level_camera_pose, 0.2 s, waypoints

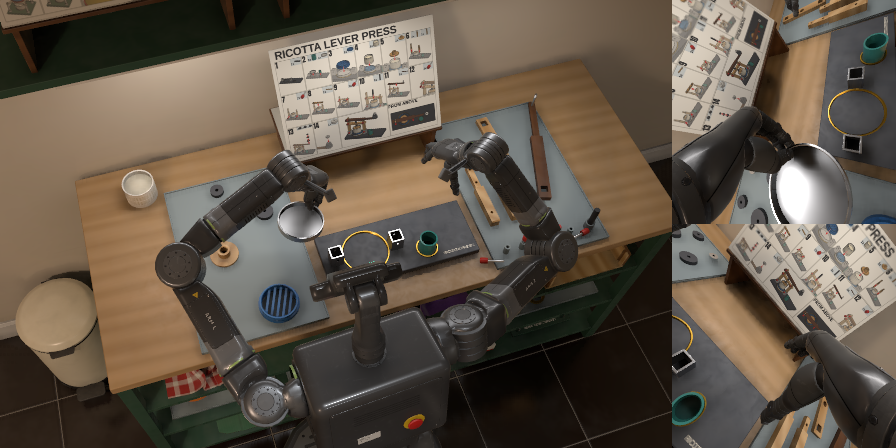R 275 1527 1059, 0 100 0, -57 0 82, 96, tips 15 -12 123, 21 106 124, 4 106 125, -13 107 122, -28 104 102. L -42 1537 977, -10 98 -15, -53 -18 -83, 0, tips 15 -41 124, 23 -52 125, 6 -51 125, -10 -43 55, -22 -42 51. Base. Camera 1708, 1 86 51, 100 -1 0
R569882515500600500443500582096t500500500i500500500m500500500r500500500l500500500 L490884494490598485447482417000t500500500i500500500m500500500r500500500l500500500 B500500500

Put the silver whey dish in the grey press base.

L503885500491599487447484417000t506460475i495521489m498519488
